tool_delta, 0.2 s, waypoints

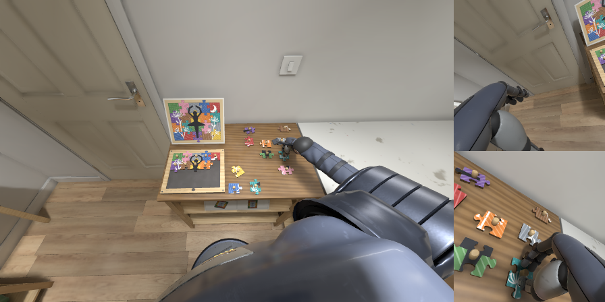R 307 672 476, 0 100 0, 24 0 97, 14, tips 15 32 124, 24 61 126, 6 61 126, -10 40 66, -21 39 59. L -451 312 42, 0 100 0, 44 0 -90, 96, tips 15 12 123, 21 -106 124, 4 -106 125, -13 -107 122, -28 -104 102. Base. Head -26 54. Camera 698, 0 81 59, 100 0 0

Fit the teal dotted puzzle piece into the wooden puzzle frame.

R500500504500500500492t500504500i500494500m500495500r500500499l500500500 L500500500 B500500500
